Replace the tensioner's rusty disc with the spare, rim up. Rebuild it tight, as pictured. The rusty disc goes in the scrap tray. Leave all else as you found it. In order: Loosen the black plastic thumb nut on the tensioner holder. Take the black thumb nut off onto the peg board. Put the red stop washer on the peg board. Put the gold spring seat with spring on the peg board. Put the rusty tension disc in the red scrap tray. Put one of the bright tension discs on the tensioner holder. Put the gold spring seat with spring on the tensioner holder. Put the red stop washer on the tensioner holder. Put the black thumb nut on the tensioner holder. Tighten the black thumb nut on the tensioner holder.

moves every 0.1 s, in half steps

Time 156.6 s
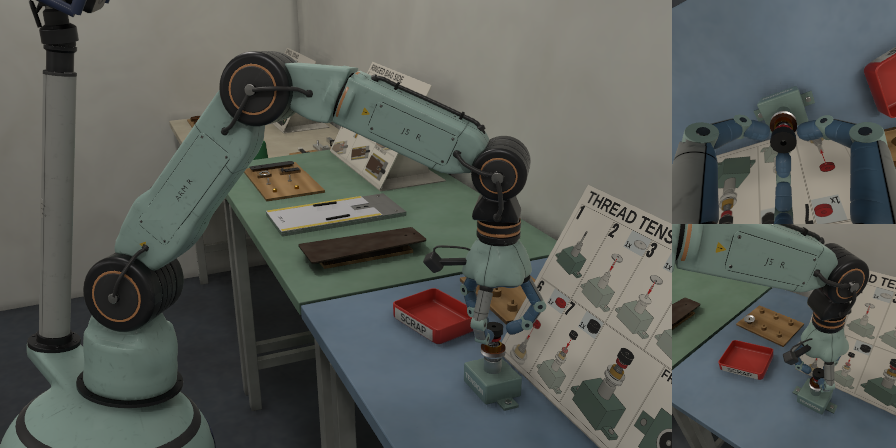C521 R553641498500600500552500585034t500475632i522512632m478512633e474553521

R500500500498610500500
R500500498500612500500
R500500498500610498500
R500500498498610500500
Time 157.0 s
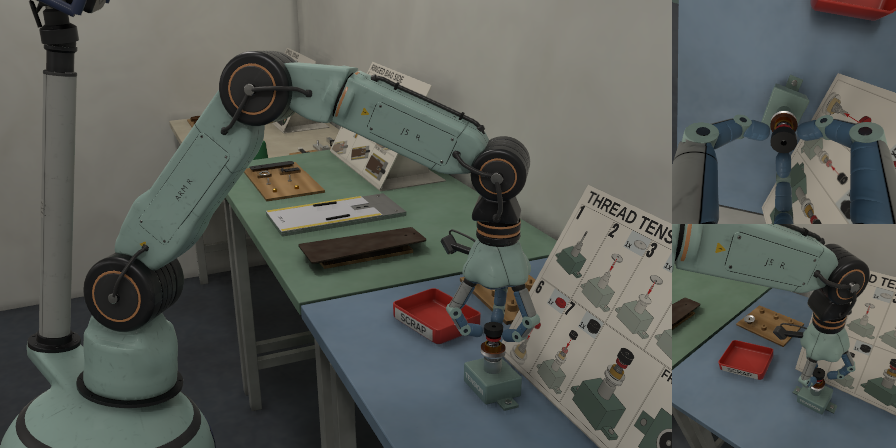C521 R553641498500600500600500508034t500475632i522512632m478512633e473553521

R500500500498610500500
R500500500500610500500
R500500500500608500500
R500500498498610500500
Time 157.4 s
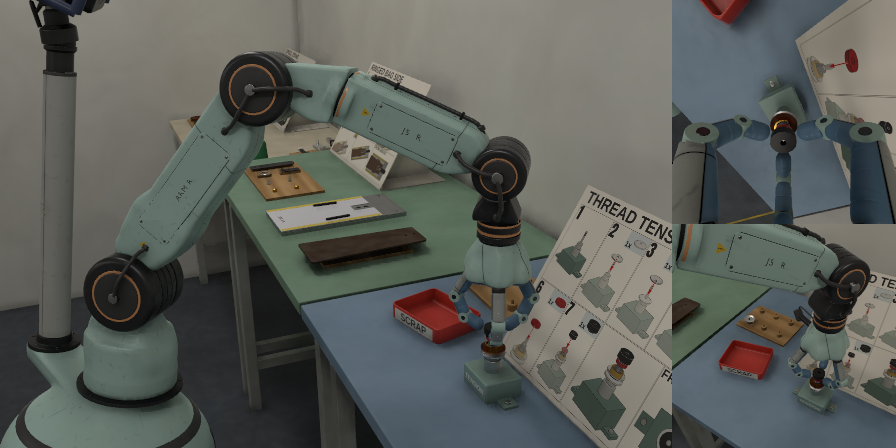C521 R553641498500600500573500432034t500475632i522512632m478512633e474553521

R500500500498612500500
R500500500500612498500
R498500500500610498500
R498500500498612500500
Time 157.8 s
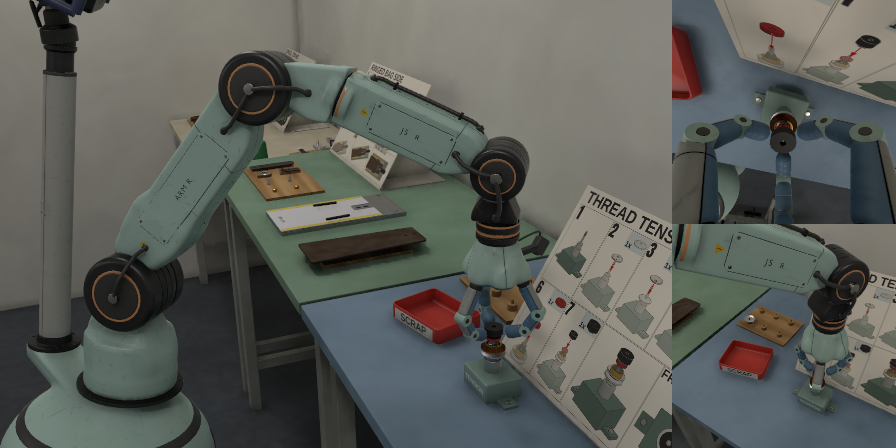C521 R553641498500600500509500400034t500475632i522512632m478512633e473553521

R500500500498610500500
R500500500498612500500
R498500500500610500500
R498500500500612500500
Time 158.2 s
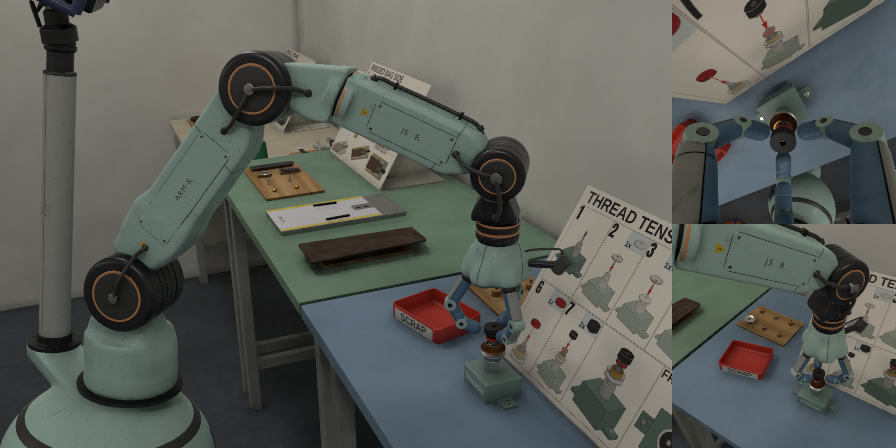C521 R553641498500600500425500434034t500475632i522512632m478512633e473553521

R500500500498610500500t500506500i496498500m505498499
R500500502498608500500
R500500502498604500500i496498500m505498500
R500500500500566500500t500498500i496498500m504498500
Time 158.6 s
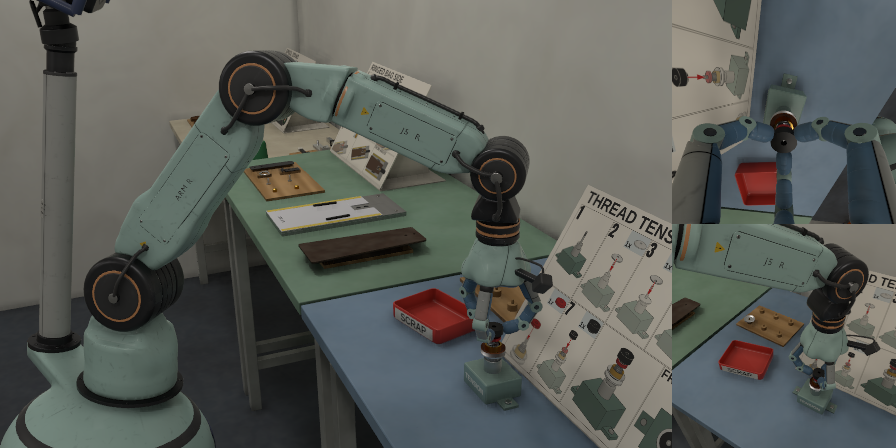C521 R553641498500600500400500504025t500479633i518510633m483510633e473553521

R500500498500522500500i496498500m504498500
Rt500500499i499500499m501499499
Rt500504499i496498497m504497497
R500500500500500500500t500504498m505497496
R500500500t500503499m505498497
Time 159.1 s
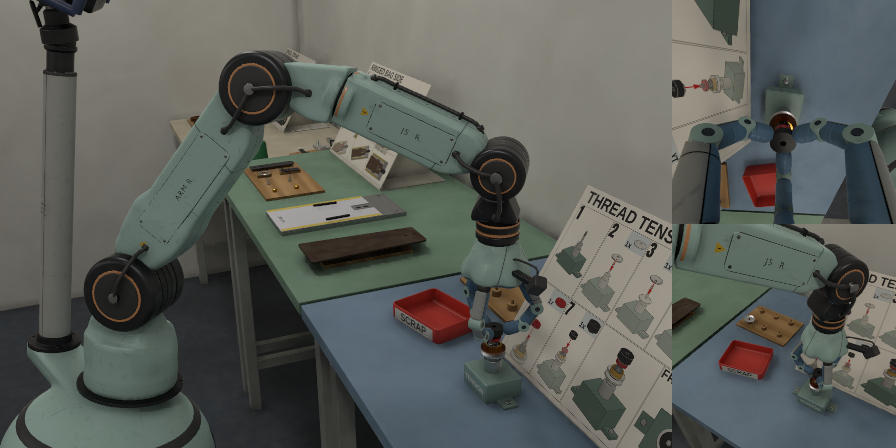C521 R553641498500600500400500509023t500479632i516509632m483509632e473553521

R500500500500476500500t500503499i495497497m506497497
R500500500500436500500t500504498m506497496
R500500498502408500500
R500500498502398500500i494497496m507497496
